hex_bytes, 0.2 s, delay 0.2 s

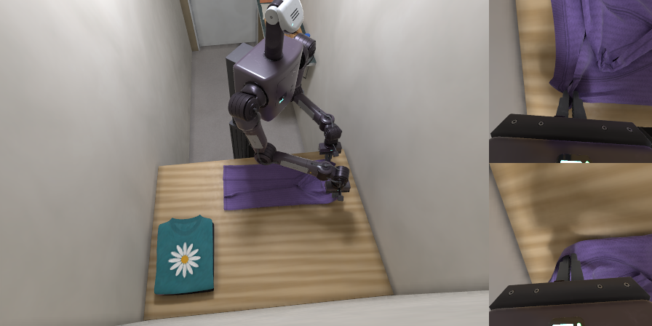R 432 1214 490, 12 99 -8, -99 13 2, 2. L 435 1215 707, 11 98 -17, -99 12 1, 6. Base. Camera 2075, -3 87 50, 100 3 0

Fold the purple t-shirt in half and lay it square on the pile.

8D18076848BC83B89EFF08EF7966B88AD8A88B9F59800800800
